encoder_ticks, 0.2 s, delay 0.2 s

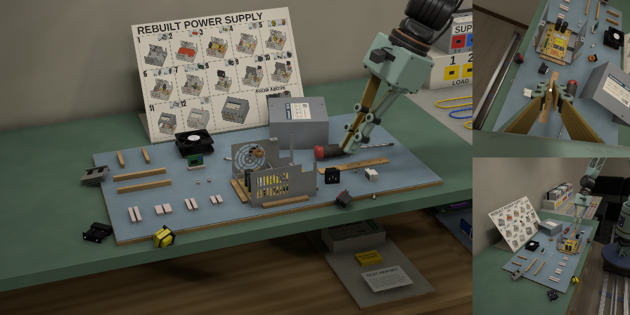R joints -23 35 120 83 16 -131, 711 394 82, 25 41 -88, 95 -29 13, 7. Torso joints 67. Base. Camera -223 1558 816, 67 -59 -46, -67 -74 -3
1783,2443,3409,2991,2232,559,7,67,0,0,2048

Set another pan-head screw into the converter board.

1752,2442,3327,2781,2313,902,5,67,0,0,2048
